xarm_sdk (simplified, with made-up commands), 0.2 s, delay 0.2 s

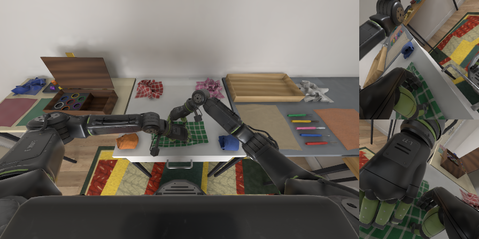R 444 10 798, -8 0 -100, 1 100 0, 40, tips 15 19 124, 21 74 126, 4 75 126, -12 75 122, -28 77 109. L 353 0 798, 16 -1 -99, 1 100 0, 40, tips 15 -19 124, 21 -74 125, 4 -74 125, -13 -75 122, -28 -77 109. Base. Head 0 55. Camera 95 0 1362, 57 0 -82, 0 -100 0
right.set_servo_cartesian([443.5, 10.5, 797.7, -179.8, -4.3, 179.6])
right.set_gripper_position(356)
right.move_thumb(14.8, 19.2, 124.4)
right.move_index(21.0, 74.0, 125.7)
right.move_middle(4.0, 74.8, 125.7)
right.move_ring(-12.3, 74.7, 121.5)
right.move_little(-27.5, 77.1, 109.4)
left.set_servo_cartesian([352.8, 0.1, 798.2, -179.8, 9.2, 179.5])
left.set_gripper_position(352)
left.move_thumb(15.1, -19.4, 124.2)
left.move_index(20.8, -73.8, 125.0)
left.move_middle(4.0, -74.5, 125.3)
left.move_ring(-12.6, -75.1, 121.8)
left.move_little(-27.6, -77.0, 108.8)
base.move(0.0, 0.0, 0.0)
head.move(-0.1, 55.0)

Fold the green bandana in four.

right.set_servo_cartesian([443.2, 10.1, 796.1, -179.8, -4.3, 179.5])
right.set_gripper_position(353)
right.move_thumb(14.9, 19.0, 124.4)
right.move_index(21.0, 74.1, 125.6)
right.move_middle(4.1, 74.8, 125.6)
right.move_ring(-12.3, 74.4, 121.5)
right.move_little(-27.5, 77.2, 109.4)
left.set_servo_cartesian([353.5, 0.7, 796.1, -179.7, 9.3, 179.5])
left.move_thumb(15.2, -18.8, 124.2)
left.move_index(20.8, -73.8, 124.9)
left.move_middle(4.0, -74.1, 124.6)
left.move_ring(-12.6, -75.2, 121.7)
left.move_little(-27.5, -77.2, 108.8)
head.move(-0.3, 55.1)
